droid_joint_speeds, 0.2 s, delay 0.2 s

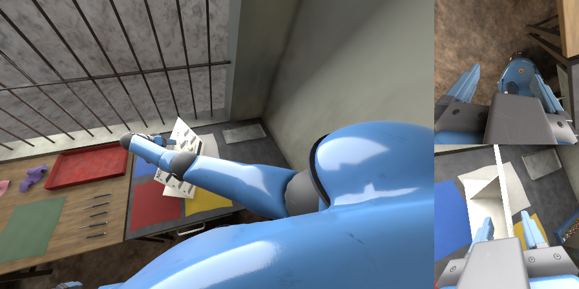R joints -36 56 28 -42 -96 58, 645 10 1092, 23 -64 -73, -45 -74 50, 52. L joints 73 0 108 0 -108 -28, 180 549 975, 0 0 -100, 71 -71 0, 94. Torso joints 836. Base. Head -25 54. Camera 97 -31 1752, 53 -24 -81, -41 -91 0

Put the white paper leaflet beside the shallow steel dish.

[0.00, -0.06, 0.12, -0.01, -0.03, -0.06, 0.45, 0.00, 0.00, 0.00, 0.00, 0.00, 0.00, 0.00, 0.000, 0.000, 0.000, 0.00, 0.00, 0.00]
